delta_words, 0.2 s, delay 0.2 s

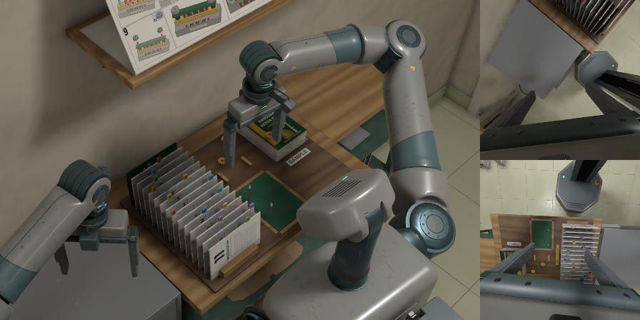R 85 1199 1121, 0 100 0, -79 0 -62, 128. L -226 1211 792, 0 100 0, 100 0 -1, 128. Base. Camera 1512, 3 74 67, 100 -5 0

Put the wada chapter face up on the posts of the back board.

R right 0 tipaway 0 L left 2 near 1 cw 2 B506490512
